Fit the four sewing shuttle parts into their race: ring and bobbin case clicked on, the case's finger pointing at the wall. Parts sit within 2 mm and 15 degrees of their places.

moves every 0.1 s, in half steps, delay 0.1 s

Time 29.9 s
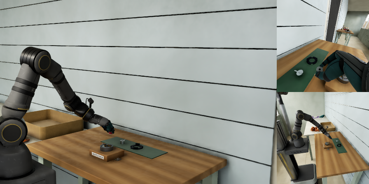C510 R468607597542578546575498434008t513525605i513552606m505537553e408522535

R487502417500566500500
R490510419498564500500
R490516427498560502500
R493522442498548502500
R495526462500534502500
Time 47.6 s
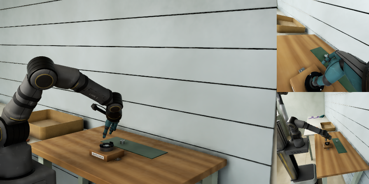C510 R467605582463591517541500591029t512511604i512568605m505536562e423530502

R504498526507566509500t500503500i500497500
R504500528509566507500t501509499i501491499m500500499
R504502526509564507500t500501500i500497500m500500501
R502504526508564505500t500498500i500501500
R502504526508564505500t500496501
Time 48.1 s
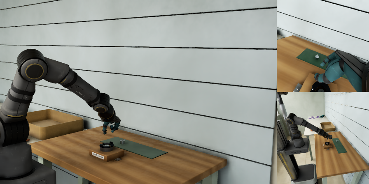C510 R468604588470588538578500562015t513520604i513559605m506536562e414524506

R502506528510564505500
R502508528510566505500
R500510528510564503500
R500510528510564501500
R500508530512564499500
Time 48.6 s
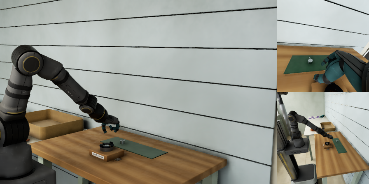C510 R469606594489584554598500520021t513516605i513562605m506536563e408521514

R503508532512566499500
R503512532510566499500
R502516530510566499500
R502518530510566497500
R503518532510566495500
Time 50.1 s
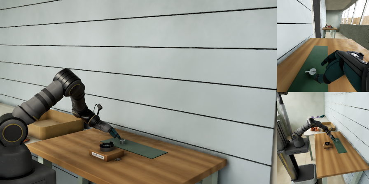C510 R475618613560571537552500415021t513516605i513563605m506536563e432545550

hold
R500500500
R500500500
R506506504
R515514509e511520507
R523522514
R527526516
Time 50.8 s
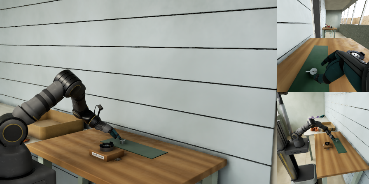C510 R476619613560571537552500415021t513516605i513563605m506536563e432546551

R525526514
R521522510
R512514505
R506506504
hold
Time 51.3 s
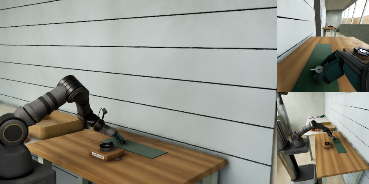C510 R480624616560571537552500415021t513516605i513563605m506536563e435552553

Rt500504500i500498500
Rt500506500i500496500
Rt500506500
Rt500505500i500496500
Rt500505500i500496500
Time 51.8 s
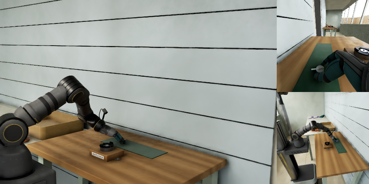C510 R480624616560571537552500415015t513521605i513560605m506536563e435552554

Ri500496500
Rt500501500i500499500
Rt500504498i501496499m500500499
Rt500508497i501492498m500500497
Rt500510497i501490498
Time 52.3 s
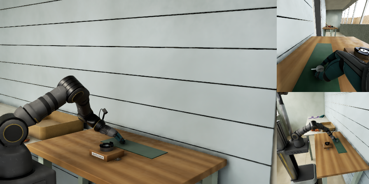C510 R480624616560571537552500415011t513524604i513557605m506536562e435552554

Rm500500497
Rt501509498i501490498m500500497
hold
Rm500500497
hold
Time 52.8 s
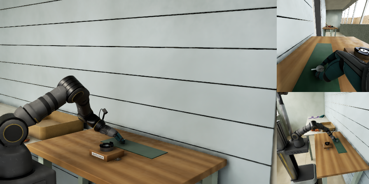C510 R480624616560571537552500415010t513525604i513556605m506536558e435552554

hold
R500486498t501510497m500500497
R500472494500502500500
R494450480500504500500
R487438465500506500500
R477432440500510500500t501509498m500501499
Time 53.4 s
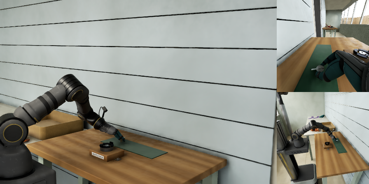C510 R480620615560571537552500414009t513525604i513557605m506536554e434549552

R470434420498514498500
R464446405498518498500e471436440
R460458397496520498500e467440440
R459474391498520500500e465446443
R457486389496520500500
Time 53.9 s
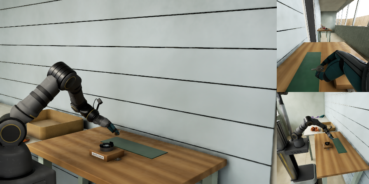C510 R474608599564570530544499410010t513525604i512557605m506537553e429536541

R462500397498518500500
R465512408496518500500
R475522434498514500500
R485526459
R494520480
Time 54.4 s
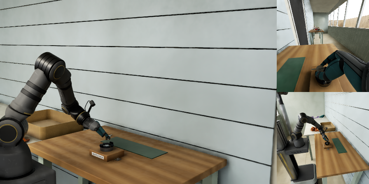C510 R466608579568570521532497405010t513525604i512557605m506537553e421528533

hold
R500504498
hold
hold
hold
R504502502
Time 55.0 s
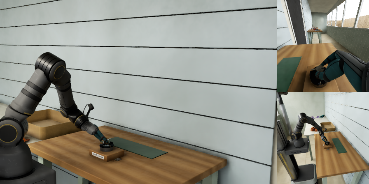C510 R465610576568571520531497405010t513525604i512557605m506537553e422528533

R506504502500500498500
R506508502
R504512502
R502514500
R502514500t501507498i501492498
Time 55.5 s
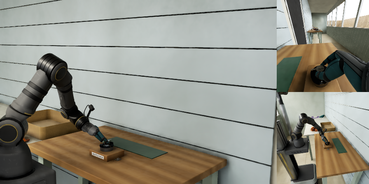C510 R466612577569570520531497405010t513525604i512557605m506537553e423529534

Rt500502499i500497499
Rt500499500i500501500
Rt500499500i500502500
Rt500498500i500502500
Rt500498500i500502500
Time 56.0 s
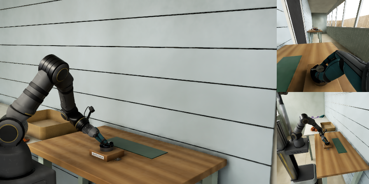C510 R466613577569570520531497405013t513523604i512559605m506537553e424530535

Rt500496500i500503500
hold
hold
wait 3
R502492500
R502486500t500503500i500497500m500499510
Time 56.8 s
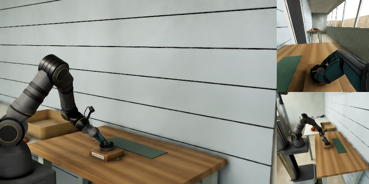C510 R466613577569570520531497405018t513519604i512562605m506537553e424530535

R502484500498500506500t500505500i500494500
R502488500497500512500
R504494498494500521500t500504500i501494500
R504496500494500525500t500503500i501494500e505498482
R504498500494500529500t500503500i501494500
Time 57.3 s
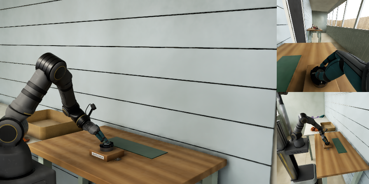C510 R466611577563575518531497405009t513524604i513555605m506536563e422529533

R506498500494500529500t500503500i500494500
R506496500492500531500t500503500i501494500
R506496500492500529500t500504500i501494500
R504496500492500529500t500504500i501494500
R506498498494500527500t500504500i501495499
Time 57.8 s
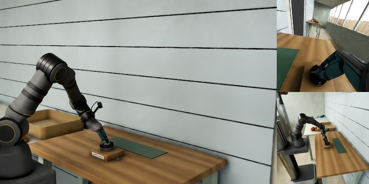C510 R466611576546588514531499405000t513529604i514546606m506536563e424529530

R504498498494500525500t500504500i500496499
R504500498496500520500t500504500
R502504498t500504500
R502510500t500505500
R502514500t500503499i501497499m500500499
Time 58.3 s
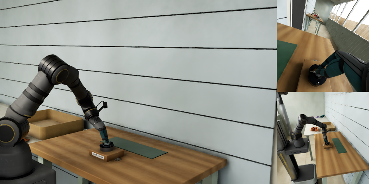C510 R466611576533594511531500405000t513533605i514543605m506536563e426530528

R500516500t500504498i501495498m500500498
R500516500t500504498i501494498m500500497
R502518498t500508497i501491497
R502518498t500511496i502488495m500500497
hold
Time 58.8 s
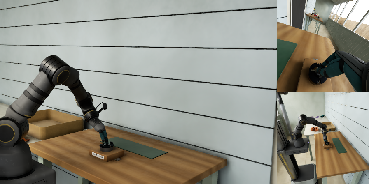C510 R466613576533594511531500405000t514534604i514543605m506536560e427531529

Rm500500497
hold
R506516500m500500497
hold
R506508500t499509497i501490496
R506492500t498503499i500498499m500500502
R502472498t498496500i499505500m500500505
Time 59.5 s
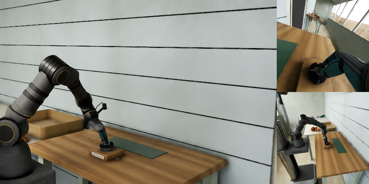C510 R466613576533594511531500405000t515534604i515542605m506537555e427531529

R496446494t498488500i498514500
R483424489t499484500i498518500m499500505
R471412482t500481500i499521500e432458471
R460410477t500480500i499520500
R454410472t500480500i500519500m500500501e390454475
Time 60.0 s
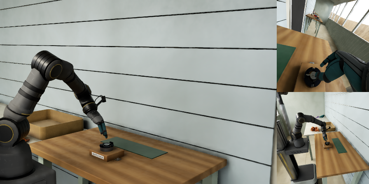C510 R464602575533594511531500405016t513520604i513560605m505536561e419526526

R458422475t500480500i500518500e402464480
R468438480t500481499i500517498e440480479
R483458489e480494479
hold
hold
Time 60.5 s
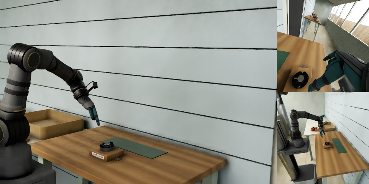C510 R456587570533594511531500405058t513491604i513587604m505536562e403519520

R500498500
hold
hold
hold
hold
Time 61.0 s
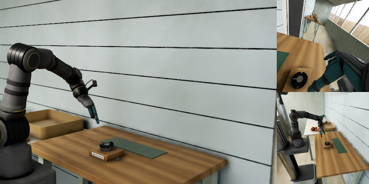C510 R456586570533594511531500405061t513489603i513589604m505536562e403519519

hold
hold
hold
hold
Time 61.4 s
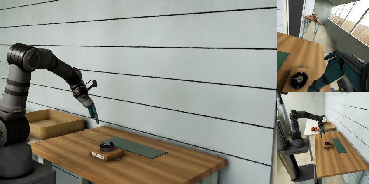C510 R456586570533594511531500405061t513489603i513589604m505536562e403519519

hold
hold
hold
hold
hold
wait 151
done
